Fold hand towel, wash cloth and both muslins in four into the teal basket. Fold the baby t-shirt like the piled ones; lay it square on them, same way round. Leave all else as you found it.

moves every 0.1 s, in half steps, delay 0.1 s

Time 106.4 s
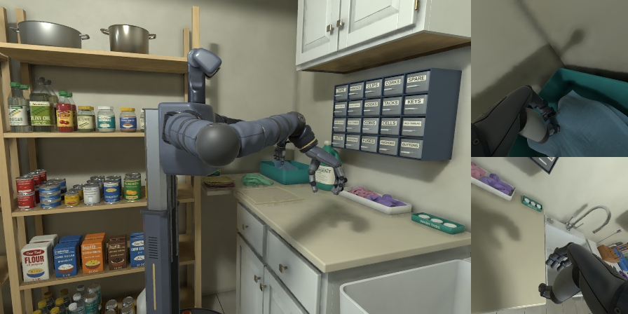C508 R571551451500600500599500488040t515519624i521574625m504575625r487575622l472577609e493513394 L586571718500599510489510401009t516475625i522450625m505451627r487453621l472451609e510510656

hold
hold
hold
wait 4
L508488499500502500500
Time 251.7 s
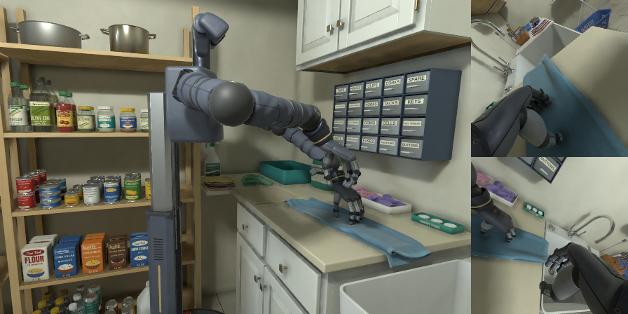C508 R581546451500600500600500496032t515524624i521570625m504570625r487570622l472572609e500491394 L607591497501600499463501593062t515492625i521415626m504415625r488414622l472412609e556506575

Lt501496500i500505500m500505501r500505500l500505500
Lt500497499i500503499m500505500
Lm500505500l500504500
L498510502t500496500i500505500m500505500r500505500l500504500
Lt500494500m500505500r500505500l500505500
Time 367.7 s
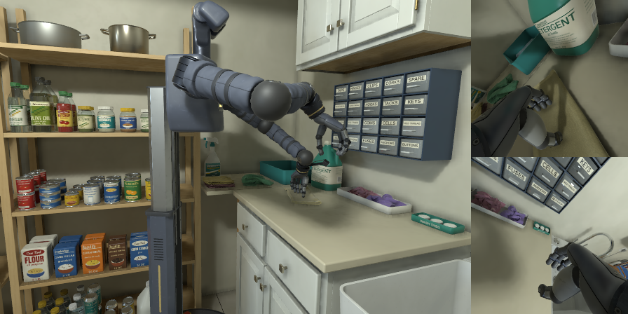C508 R584525481500600500600500497043t515518624i521576625m504576625r487576622l472578609e522488410 L588590583500600500496500400059t515490624i521417626m504416625r488416621l472414609e544506614

Li500499499
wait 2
L500504500t500494500i500506500m500505500r500505500l500506500
hold
L500506500m500505500r500505500l500505500
Lt500495500i500505500m500505500r500505500l500505500
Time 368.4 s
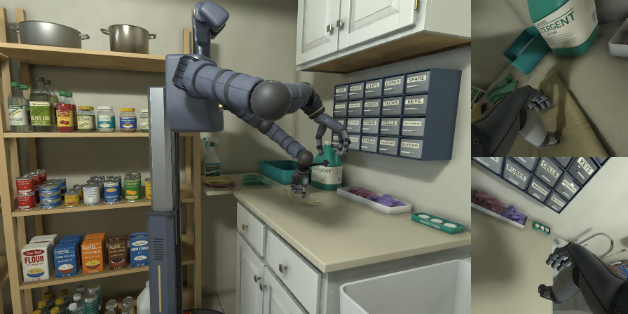C508 R584526481500600500600500497043t515518624i521576625m504576625r487576622l472578609e522488410 L588590583500600500496500400052t515487624i521420625m504419625r488420621l472419609e544506614

Lr500505500l500506500
Lt500496500i500504500m500504500r500505500l500505500
Lt500496500i500504500m500504500r500505500l500505500
L498506502t500495500i500504500m500504500r500505500l500505500
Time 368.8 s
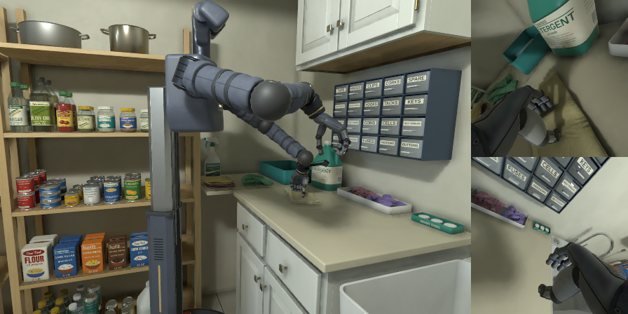C508 R584525481500600500600500497043t515518624i521576625m504576625r487576622l472578609e522488410 L588590583500600500496500400045t515484624i521424625m504424625r488425621l472425609e544506614

Li500504500m500504500r500505500l500505500
L498506500t500495500i500504500m500504500r500505500l500505500
Lt500495500m500504500r500505500l500505500
Li500503500m500504500r500505500l500505500
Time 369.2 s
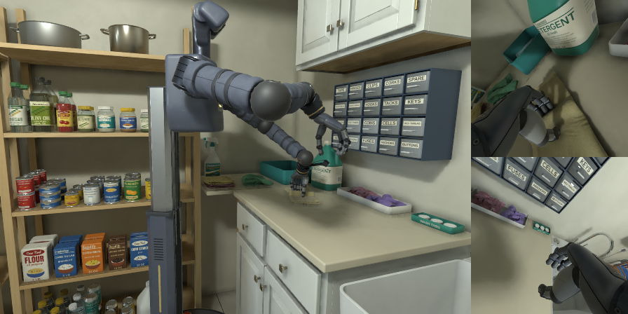C508 R584525481500600500600500497043t515518624i521576625m504576625r487576622l472578609e522488410 L588590583500600500496500400037t515481624i521428625m504429625r488431621l472431609e544506614

Lt501495500i500504501m500504501r500505500l500505500
Lt501495500m500504501r500505500l500505500
Lt500495500i500504500m500504500r500505500l500505500
Lt500494500i500506500m500505500r500505500l500505500
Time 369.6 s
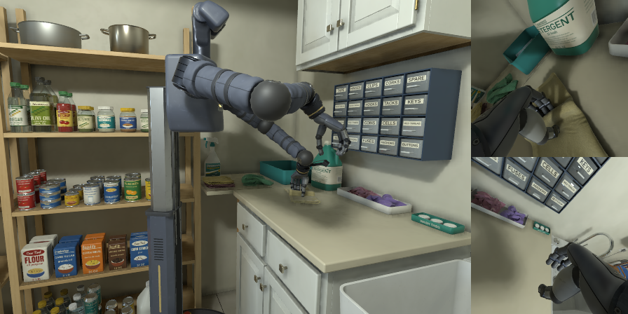C508 R584525481500600500600500497043t515518624i521576625m504576625r487576622l472578609e522488410 L588590583500600500496500400029t515477624i521432626m504433625r488437621l472437609e544506614

Lt500494500i500506500m500505500r500505500l500505500
Lt500494500i500506500m500505500r500505500l500505500
Lt500494500i500506500m500505500r500505500l500505500
Lt500494500i500506500m500505500r500505500l500505500
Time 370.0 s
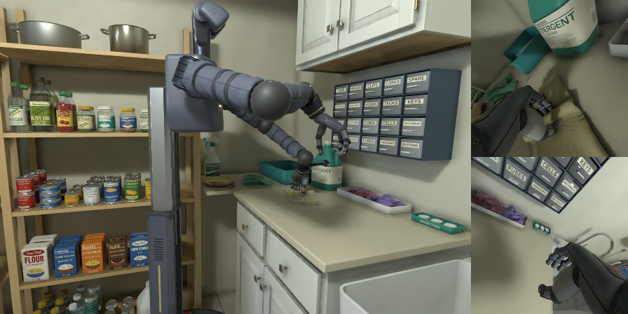C508 R584525481500600500600500497043t515518624i521576625m504576625r487576622l472578609e522488410 L588590583500600500496500400017t515471625i521438626m504439625r488443622l472444609e544506614

Lt500493499i500506499m500505500r500505500l500505500
Lt501492499i500507499m500505500r500505500l501504500
Lt501497499i500507499m500505500r500505500
Lm500506500
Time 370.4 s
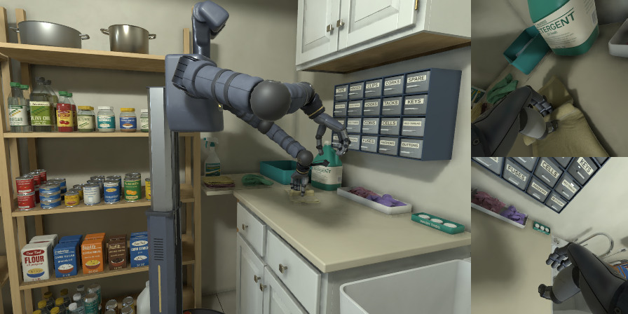C508 R584525481500600500600500497043t515518624i521576625m504576625r487576622l472578609e522488410 L588590583500600500496500400009t514468625i521444626m504444626r487449622l472450609e544506614

Li500502499m500506499l500501500
Lm500506499
Lt501491498i500504499m500502499
Lt501486497i499507498m500503498
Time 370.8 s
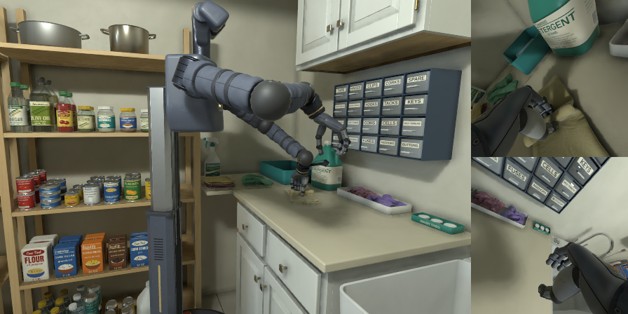C508 R584525481500600500600500497043t515518624i521576625m504576625r487576622l472578609e522488410 L588590584500600500496500400008t515470625i521446625m504448626r487452622l473451609e544506614

L498506498t502481495i499509497m501504498
Lt502481495i499509497m501505498
Lt502481494
Li499510496
hold
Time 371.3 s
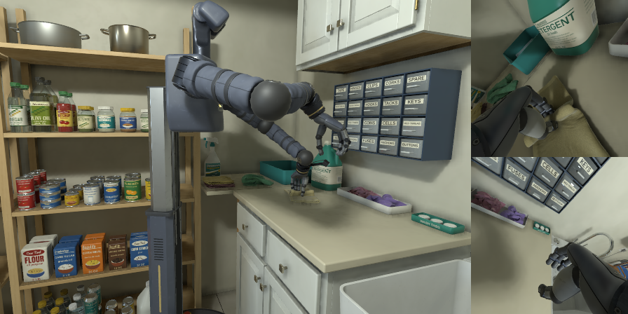C508 R584525481500600500600500497043t515518624i521576625m504576625r487576622l472578609e522488410 L588590583500600500496500400006t514468625i520447626m504447626r487452622l473451609e544506614

hold
hold
L500508502
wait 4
L498492502
L498476502
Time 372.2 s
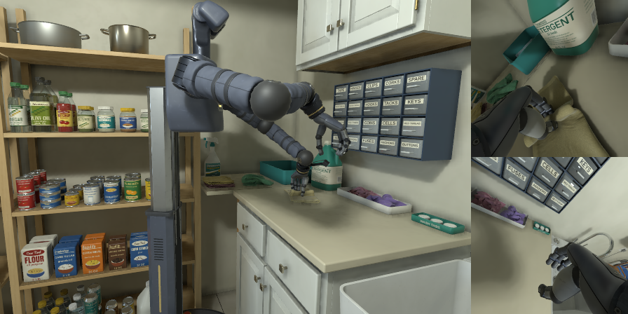C508 R584525481500600500600500497043t515518624i521576625m504576625r487576622l472578609e522488410 L588590583500600500496500400005t514468625i520447626m504447626r487452622l473451609e544506614

L500464502m500506497
L500458502
L499454506
L499452506
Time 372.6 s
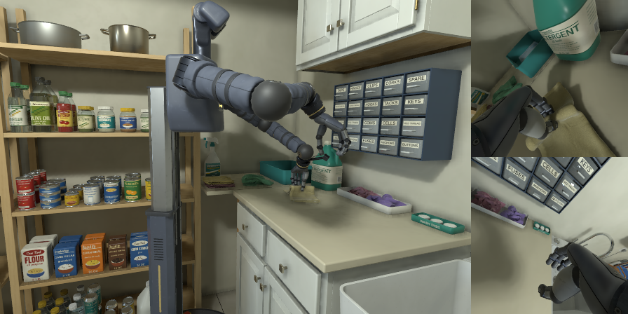C508 R584526481500600500600500497043t515518624i521576625m504576625r487576622l472578609e522488410 L588582584500600500496500400005t514468625i520447626m504447626r487452622l473451609e544504617

L499450508500498500500e504472518
L499450508
L499450512500498500500
L498450514500498500500
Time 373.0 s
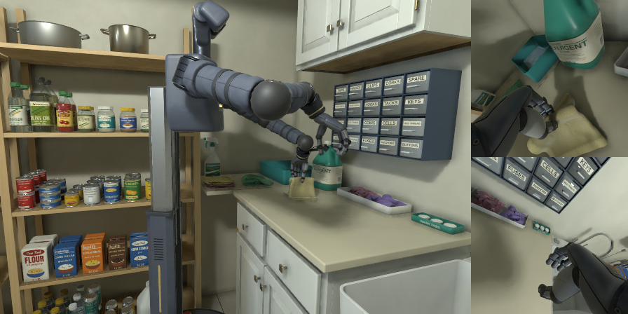C508 R584526481500600500600500497043t515518624i521576625m504576625r487576622l472578609e522488410 L588572586500600500497500400005t514468625i520447626m504447626r487452622l473451609e544498621

L498452518500498500500
L500454520500498500500
L500458520
L500460520500498500500
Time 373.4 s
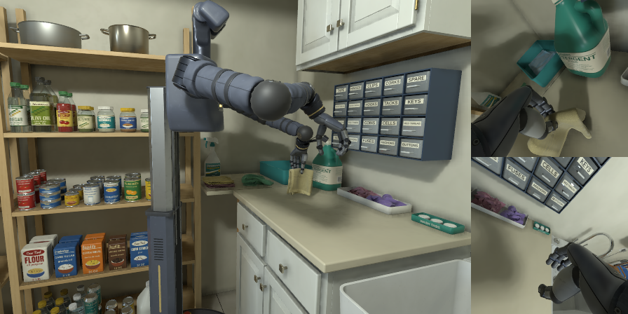C508 R584525481500600500600500497043t515518624i521576625m504576625r487576622l472578609e522488410 L588561590500600500498500400005t514468625i520447626m504447626r487452622l473451609e543494626

L499464520500496502500
L500470518
L499482510
hold
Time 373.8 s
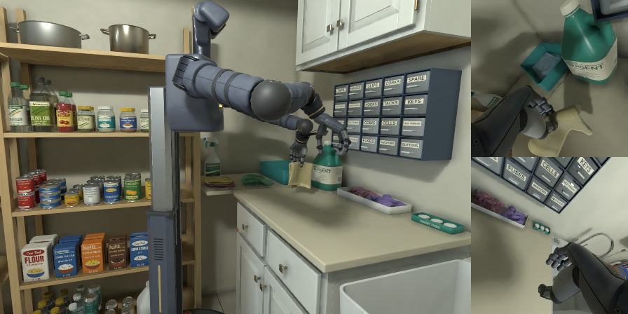C508 R584526481500600500600500497043t515518624i521576625m504576625r487576622l472578609e522488410 L588554594500600500500500400005t514468625i520447626m504447626r487452622l473451609e541490630

hold
hold
L501482512500498500500
L501464526e493474521
